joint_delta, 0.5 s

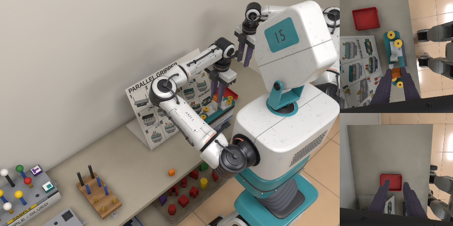R joints 133 45 -126 95 -61 85 134, 470 -270 1061, 0 1 -100, -100 8 0, 35. L joints 110 12 -87 98 110 -93 1, 372 -16 1057, 1 -1 -100, -100 -5 -1, 24. Torso joints 359. Base. Camera -320 747 2070, 54 -40 -74, -60 -80 0

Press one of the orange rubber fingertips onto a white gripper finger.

L491501494506490508503477 B500500500
